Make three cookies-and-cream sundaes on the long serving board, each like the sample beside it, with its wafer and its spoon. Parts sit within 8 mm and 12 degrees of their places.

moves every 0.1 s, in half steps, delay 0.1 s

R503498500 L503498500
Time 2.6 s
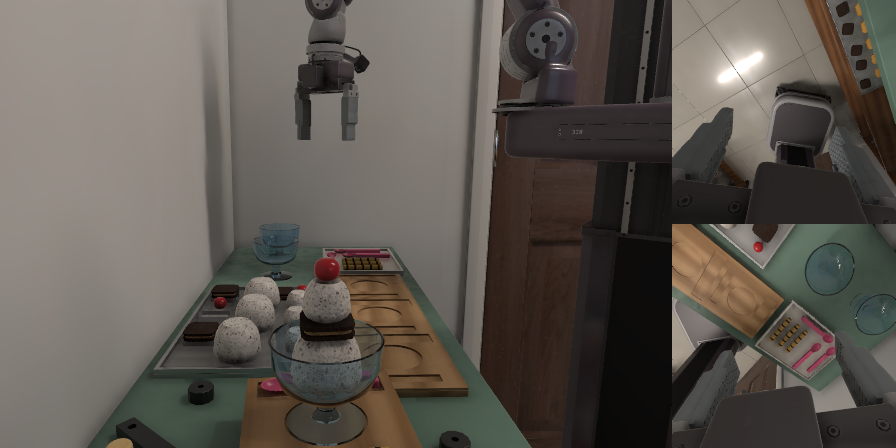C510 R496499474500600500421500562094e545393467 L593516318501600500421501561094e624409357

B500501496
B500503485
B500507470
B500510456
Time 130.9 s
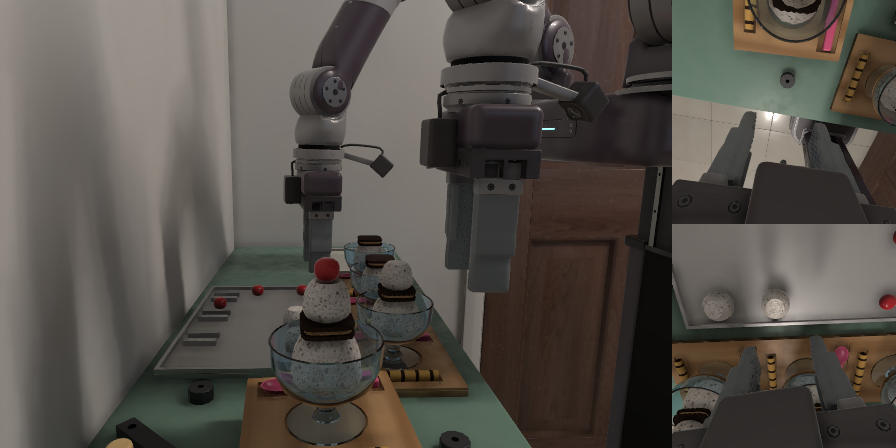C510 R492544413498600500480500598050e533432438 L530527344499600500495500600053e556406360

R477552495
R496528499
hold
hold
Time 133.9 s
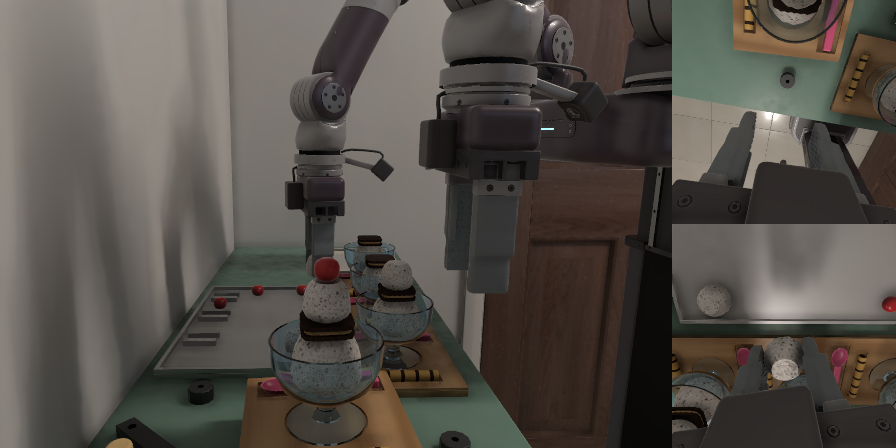C510 R497543415499600500477500597036e532433439 L530527344500600500495500600053e556406360

R552466521
R560468523
R575468528
R568484527
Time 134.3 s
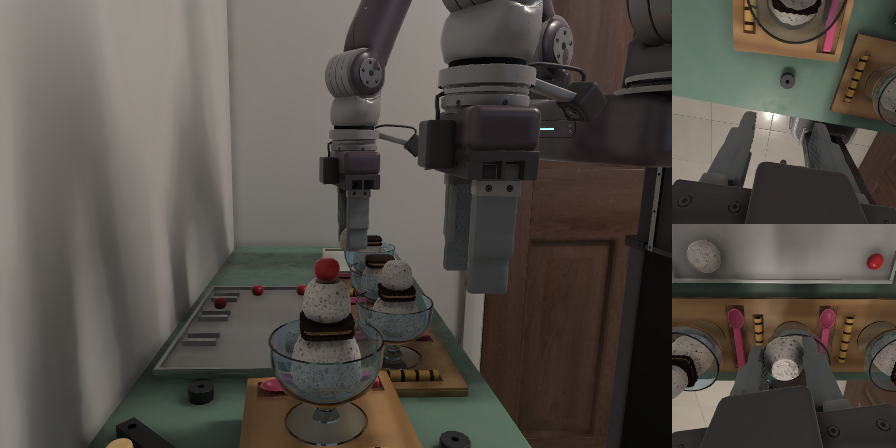C510 R509535420499600500477500597036e539421441 L529527344500600500495500600053e556407360

R549504521
R526510510
hold
hold
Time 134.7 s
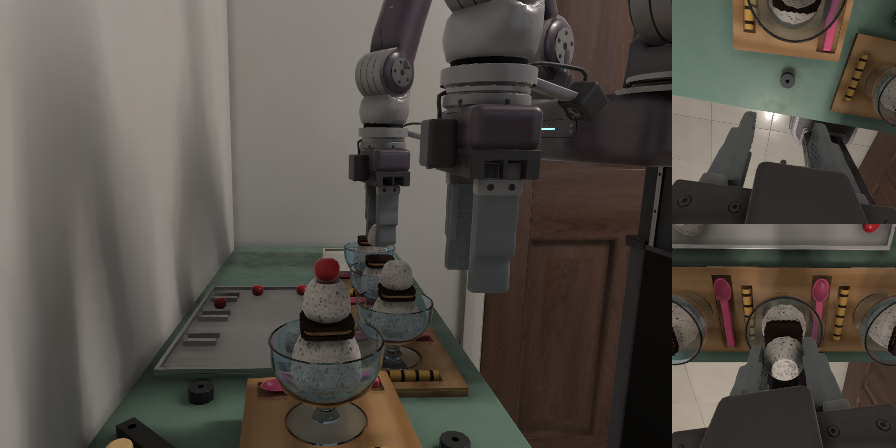C510 R517535423500600500477500597036e544417442 L530527344500600500495500600053e556407360

hold
R503512503
R501522501
R500520503
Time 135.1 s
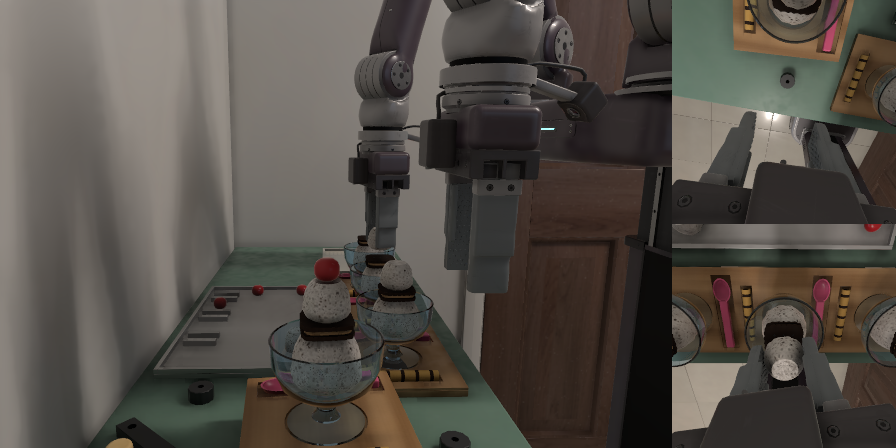C510 R517536423500600500477500597036e544418442 L530527344500600500495500600053e556406360

R499512501
R501506501
R503504503500500500512
R503500503
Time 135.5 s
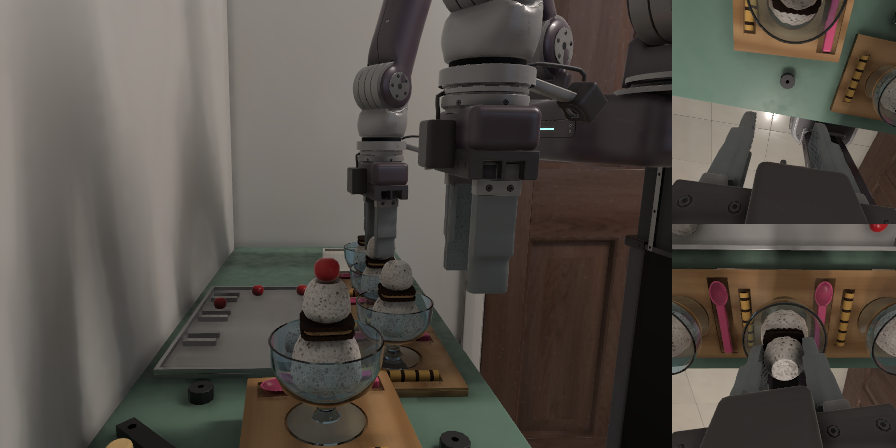C510 R517540423500600500477500597036e542420441 L530527344500600500495500600053e556407360

hold
hold
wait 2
R503476503
R500454503
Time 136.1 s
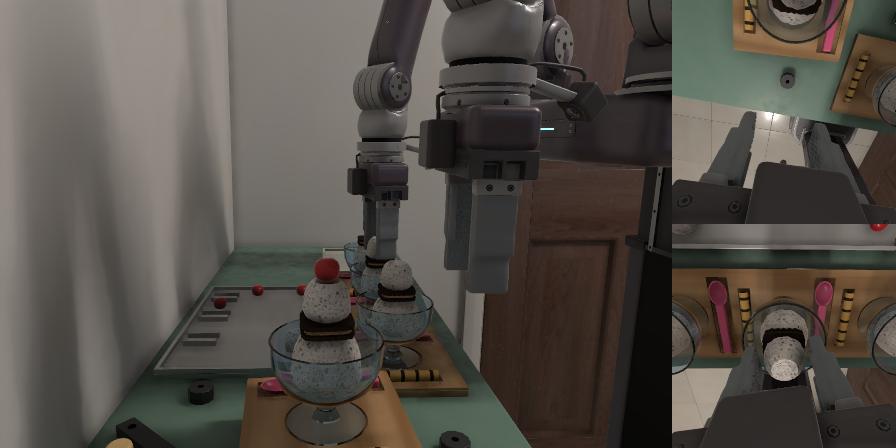C510 R517540423500600500477500597048e542421441 L530527344500600500495500600053e556407360

R487446505
R476458508500502500496
R466482510
R458506513500504500493
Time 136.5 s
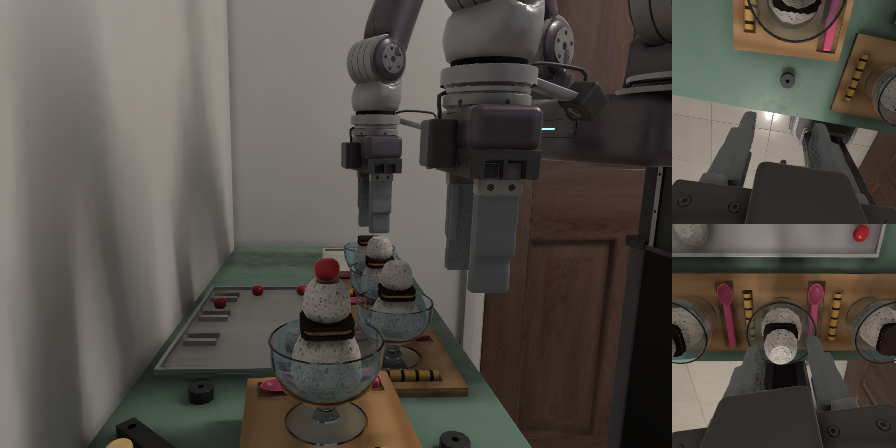C510 R514530424500600500478500598044e544414444 L530527344500600500495500600053e556406360

R443528523500508500500
R426542538500512500491
R419552558500514503500
R421554574500516503500
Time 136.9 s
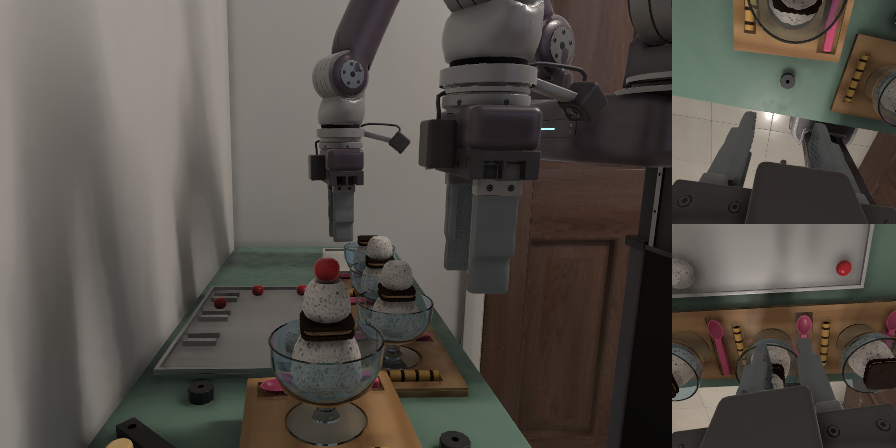C510 R500537429501600500484500599028e536421447 L530527344500600500495500600053e556407360

R440546573500514503500
R459538565500512503500
R475532553500508503500
R483532542501506501500
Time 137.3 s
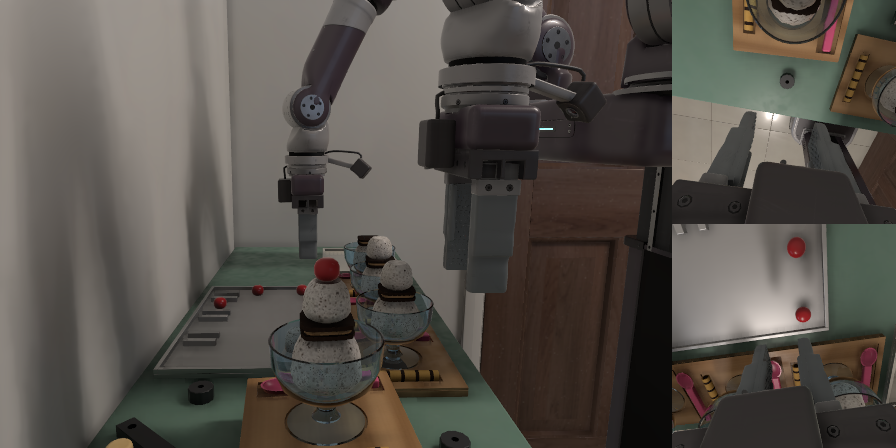C510 R489546443500600500494500600028e526431455 L530527344500600500495500600053e556406360

R490540529501504501500
R494544519
R499528510499502501500
R502510504
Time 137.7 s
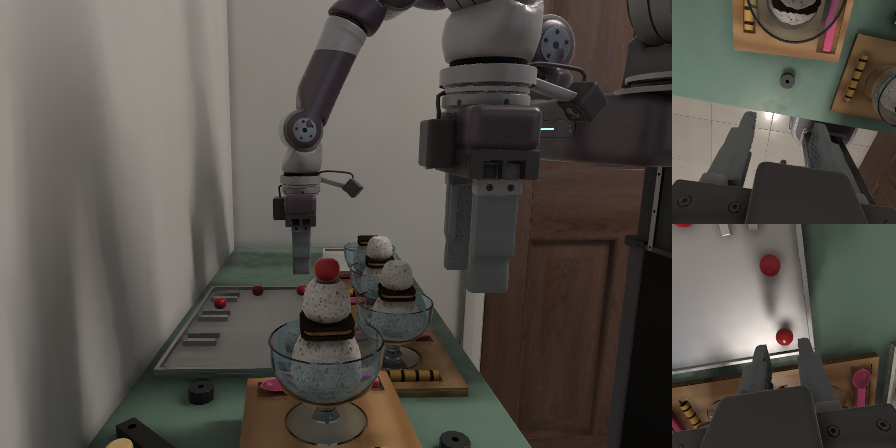C510 R486555448500600500496500600028e523438458 L530527344500600500495500600053e556406360

hold
hold
R500512500
R500528500
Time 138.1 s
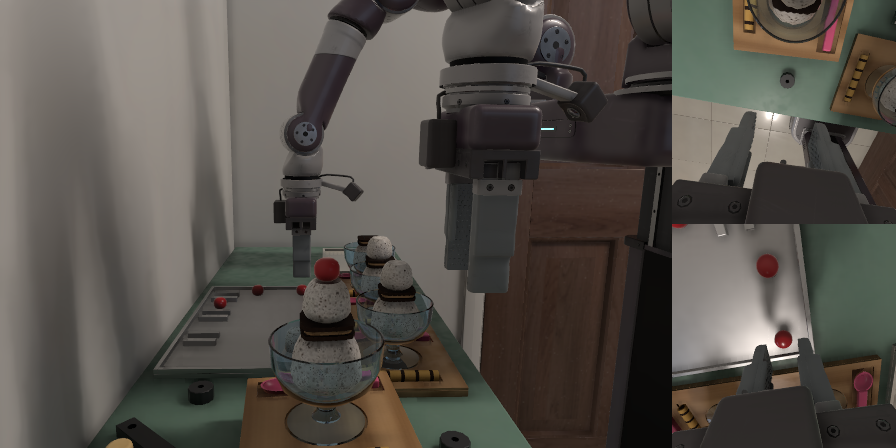C510 R487555449500600500497500600028e522439458 L530527344500600500495500600053e556406360

R501538501
R503534500
R503524500
R501512501
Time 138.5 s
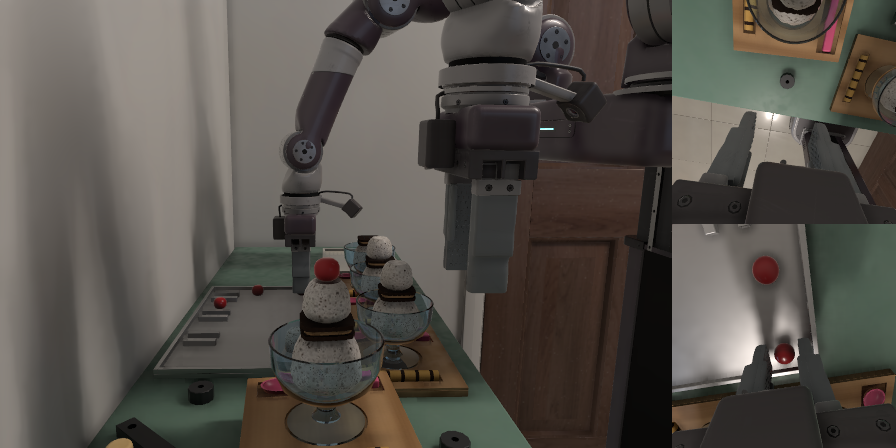C510 R486563448500600500497500600028e521445458 L529527344500600500495500600053e556406360

R501502501
hold
R503498503500500500490
hold
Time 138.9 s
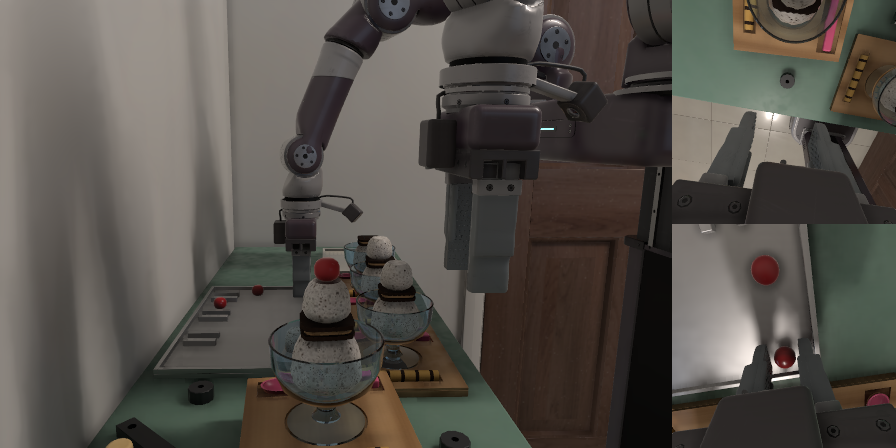C510 R486564448500600500497500600026e521447458 L530527344500600500495500600053e556406360

R501498501
hold
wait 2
R504480498
R508460488500498500500
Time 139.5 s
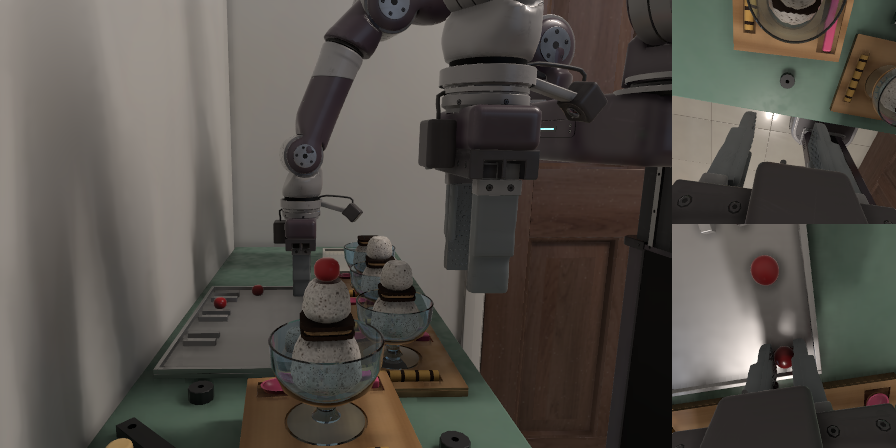C510 R486564448500600500497500600019e521447458 L530527344500600500495500600053e556406360

R521444462500494500500
R537438436500488500500
R546438418500484500500
R549440409500482500500
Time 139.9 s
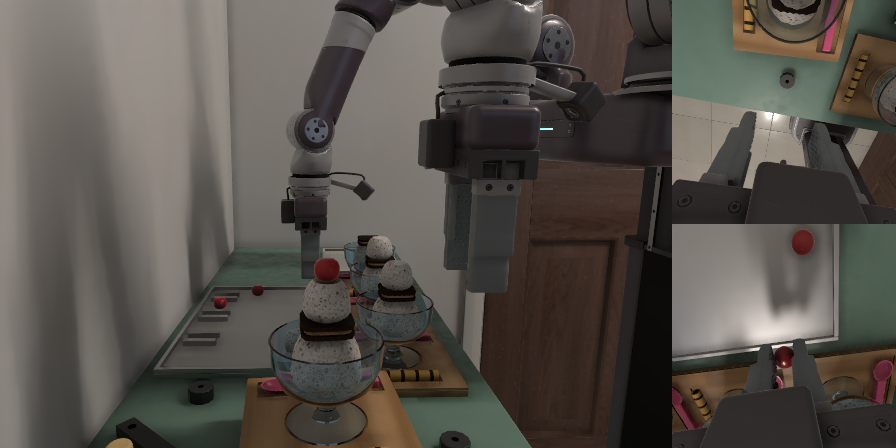C510 R491552439499600500491500600019e525437453 L530527344500600500495500600053e556406360

R552442406500478500500
R553444405500476497500
R555446406500476497500
R552444406499476499500
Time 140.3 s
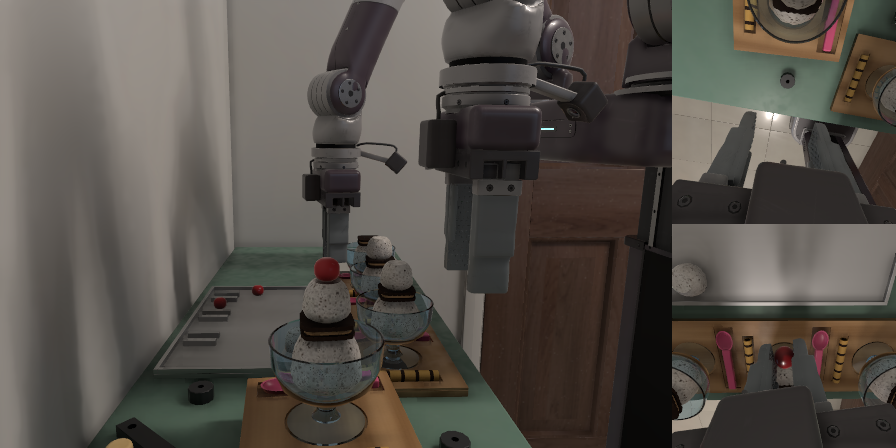C510 R502541419500600501476499597019e534427442 L530527344500600500495500600053e556406360

R552444406499476499500
R553448407499478499500
R553454407500482500500
R551466413500486500500
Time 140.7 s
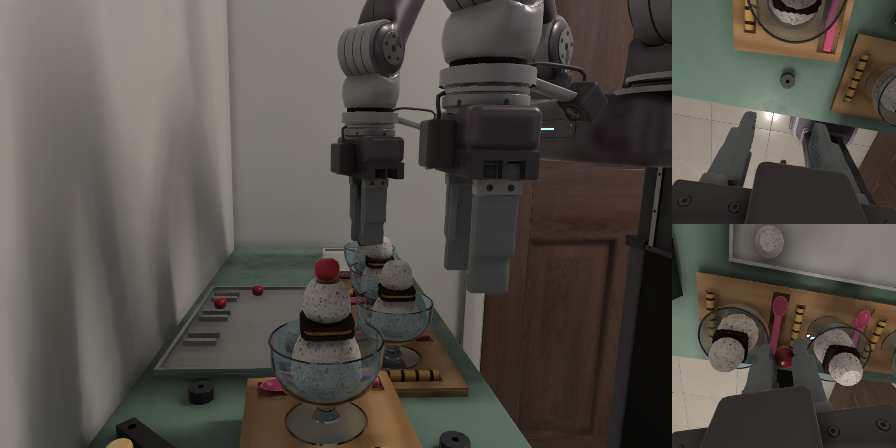C510 R511531402499600500462500593019e544421433 L530527344500600500495500600053e556406360

R537488434499490499500
R524508459
R511510483499498499500
R504504496
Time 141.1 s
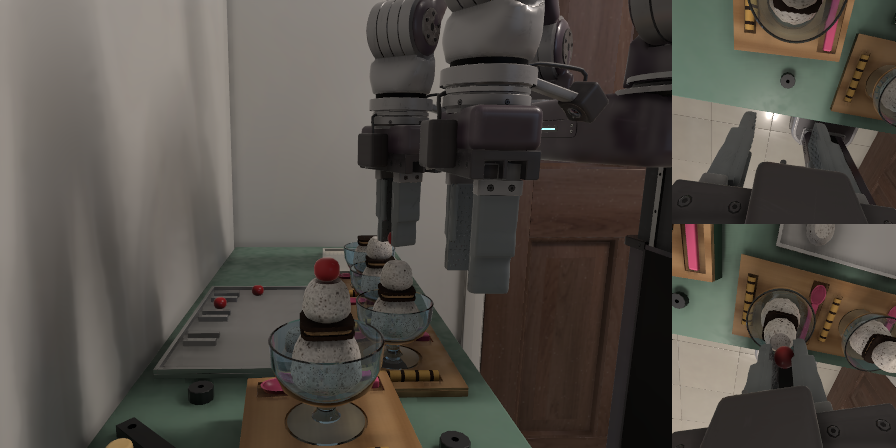C510 R519529388500600501455499589019e550422426 L530527344500600500495500600053e556406360

hold
hold
R503510500
R503520500
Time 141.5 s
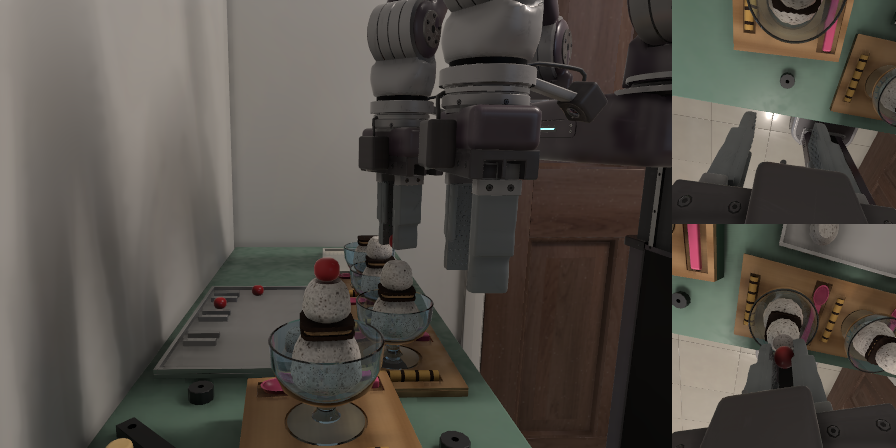C510 R519529387500600500455500589019e550423425 L530527344500600500495500600053e556406360

R504520501
R501510501
R501504501
R503502503500500500512
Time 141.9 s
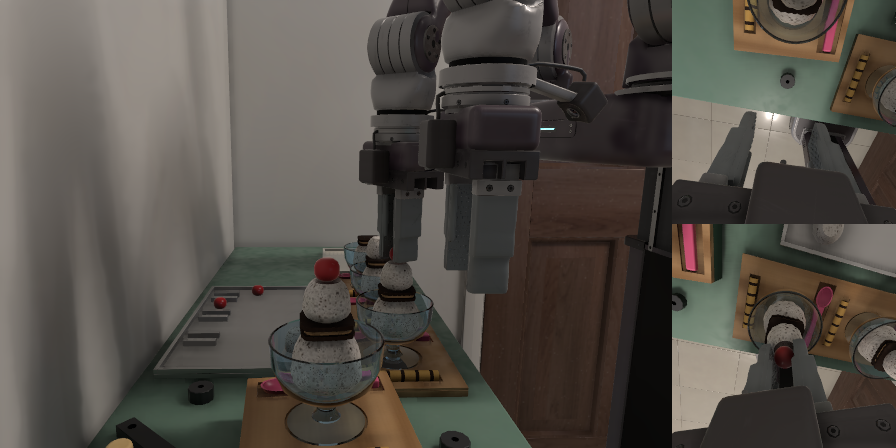C510 R519533387500600500455500589019e549425424 L530527344500600500495500600053e556406360

R503502503
hold
hold
hold
hold
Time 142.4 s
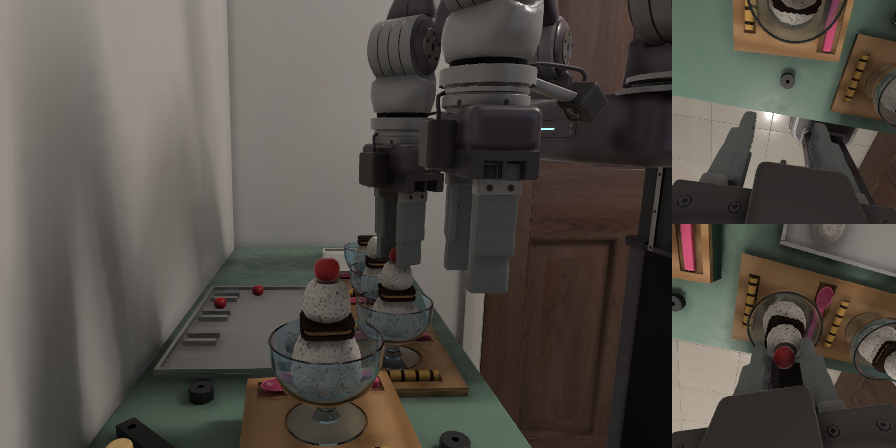C510 R519533387500600500455500589031e549426424 L530527344500600500495500600053e556406360

R501476501
R500456506
R491458524499502501500
R480474545500504500500
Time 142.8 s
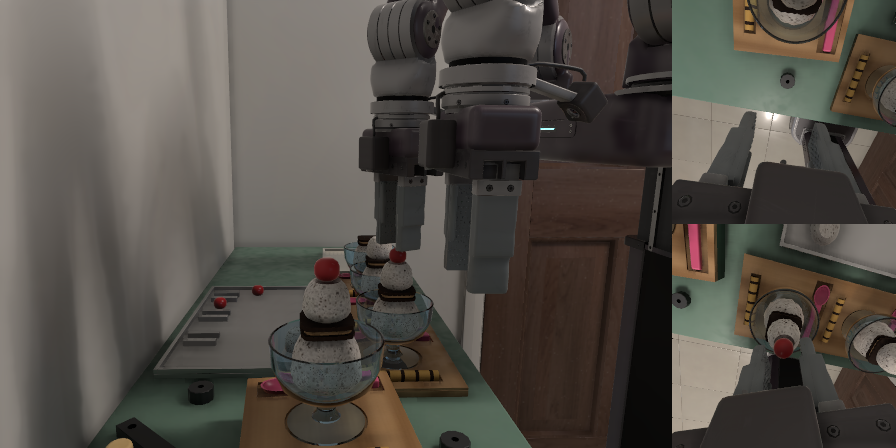C510 R519528387500600500455500589031e550423425 L530527344500600500495500600053e556406360

R478492550500506500500
R479504546500506500500
R475516553500508500500
R464522568500510500500
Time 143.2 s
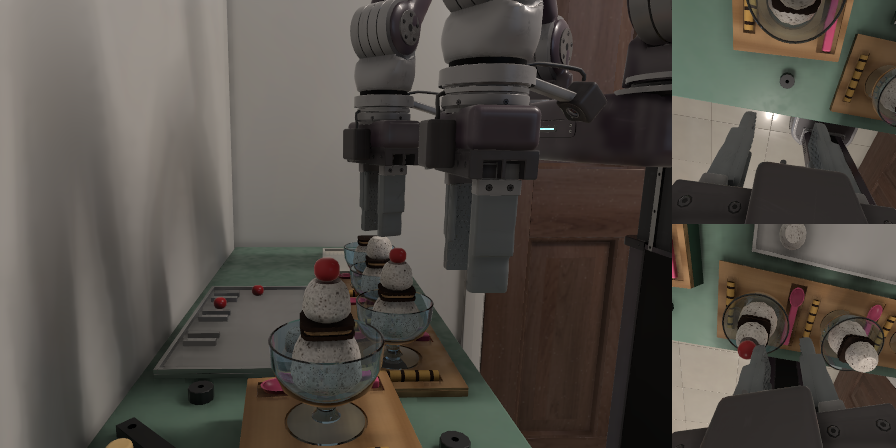C510 R514527397500600500459500591031e548419431 L530527344500600500495500600053e556406360

R451528585500514500500
R438534596501518501497
R431536597501522501500
R428536595501522501500
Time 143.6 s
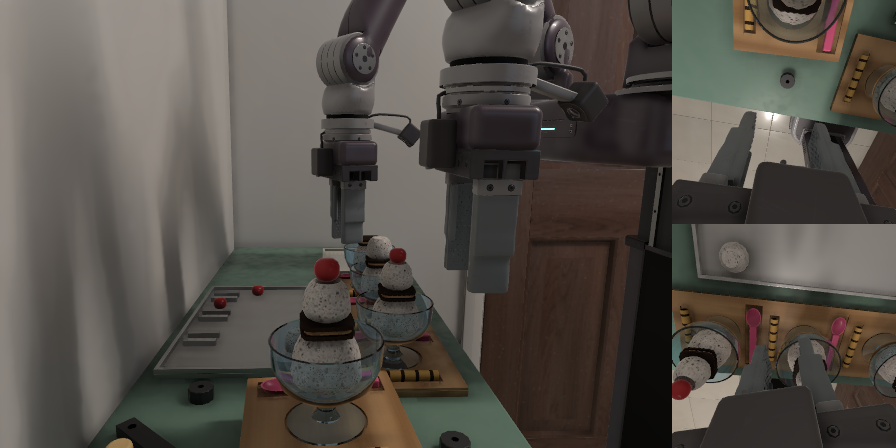C510 R503534415500600500469500595028e540422439 L530527344500600500495500600053e556406360

R423536592501522501500
R418536585501522501500
R417534578500520503500
R422532569500516503500
